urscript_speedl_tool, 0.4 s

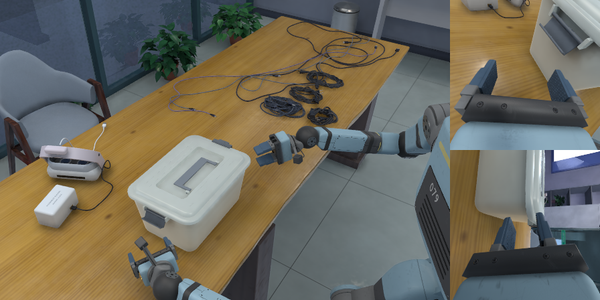R 119 888 1087, -93 22 -30, -22 -97 -5, 40. L -206 960 748, -41 31 86, 88 -10 46, 94. Camera 1056, 0 62 78, 100 0 0

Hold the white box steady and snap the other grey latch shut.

speedl(in_tool([0.003, 0.000, 0.001, 0.01, 0.02, -0.05]), a=5) # right
rq_move(147) # right
speedl(in_tool([0.002, -0.003, 0.004, 0.01, 0.00, 0.04]), a=5) # left
rq_move(0) # left
